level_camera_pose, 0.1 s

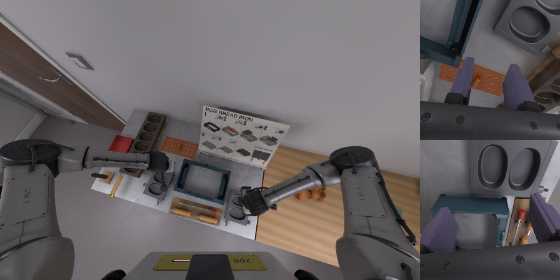R 170 742 -26, 0 100 0, -2 0 -100, 94. L -220 742 124, 0 100 0, -100 0 0, 40. Base. Head 0 69. Camera 915, 0 93 36, 100 0 0
R543686243500600500498500400094 L445686281500600500400500500040 B500500500 E500500

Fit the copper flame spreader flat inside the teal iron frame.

B512540449
